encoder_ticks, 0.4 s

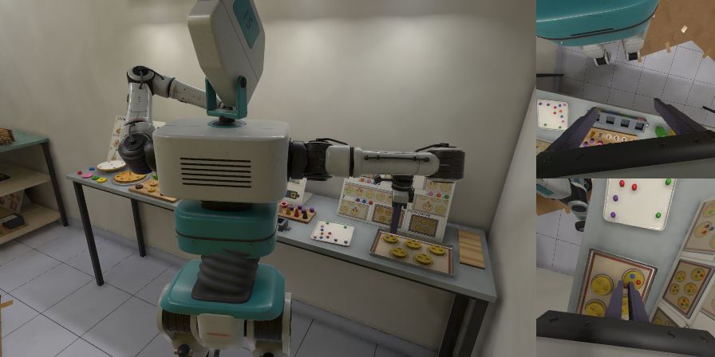R joints 65 96 -83 99 90 -71 107, 326 -552 67, 0 0 -100, 97 -23 0, 11. L joints 125 21 -104 122 -62 73 -87, 300 41 244, 0 0 -100, 0 100 0, 128. Torso joints 390. Base. Camera -758 -194 688, 92 9 -38, 10 -99 1
2784,3139,1100,3178,3069,1239,3266,11,3468,2282,862,3433,1342,2880,1057,128,390,0,0,2048

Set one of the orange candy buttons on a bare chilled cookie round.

2763,3141,1092,3051,3113,1263,3129,9,3468,2282,861,3433,1342,2881,1057,128,390,0,0,2048
